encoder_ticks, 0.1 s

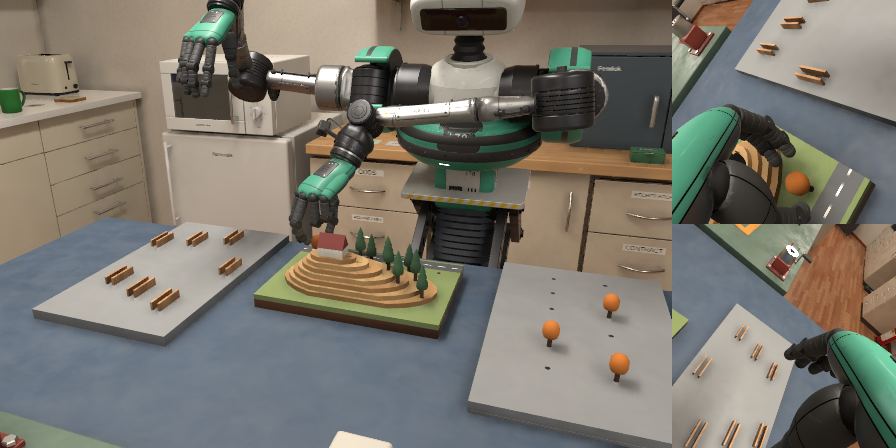R joints 119 86 -66 110 -89 96 -156, 431 -392 323, 0 -1 -100, 100 0 0, 96, tips 15 -12 123, 21 106 124, 4 106 125, -13 107 122, -28 104 102. L joints 107 1 -98 93 61 -67 71, 463 -193 71, 1 0 -100, -87 50 -1, 42, tips 16 -18 124, 24 -76 126, 6 -75 125, -10 -41 65, -22 -39 59. Torso joints 201. Base. Camera 1365 198 453, -87 -34 -35, -36 93 -2
3405,3028,1302,3301,1034,3145,269,96,15,-12,123,21,106,124,4,106,125,-13,107,122,-28,104,102,3266,2061,938,3105,2738,1289,2855,42,16,-18,124,24,-76,126,6,-75,125,-10,-41,65,-22,-39,59,201,0,0,2048

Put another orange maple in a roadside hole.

3405,3028,1302,3302,1034,3146,269,96,15,-12,123,21,106,124,4,106,125,-13,107,122,-28,104,102,3304,2068,966,3107,2784,1268,2833,42,15,-18,124,24,-76,126,6,-75,125,-10,-41,66,-21,-39,59,201,0,0,2048
